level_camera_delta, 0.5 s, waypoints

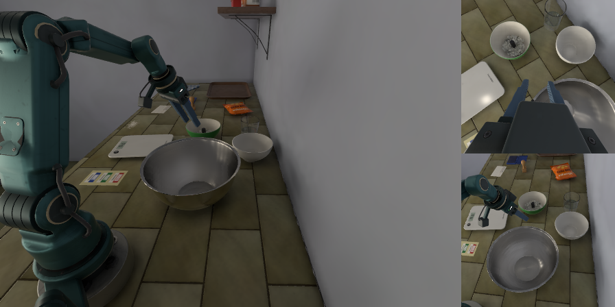R -125 249 568, 26 89 38, 80 2 -60, 40. Camera 1306, 0 55 84, 100 0 0

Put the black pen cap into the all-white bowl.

R496576679532488476500
